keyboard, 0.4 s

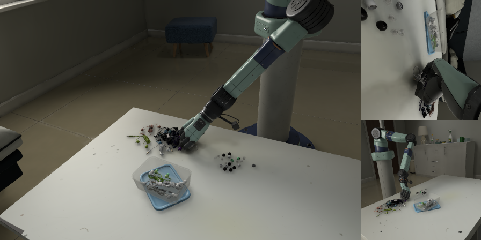R -41 683 847, -49 81 32, -55 0 -84, 3, tips 18 33 106, 19 58 108, 6 44 68, -9 40 61, -21 40 55. Camera 684, -5 55 83, 100 10 0

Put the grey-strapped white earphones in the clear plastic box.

> d10 r1 s6 x3 middle 0 0 -3 ring -1 1 -2 little 0 1 -2
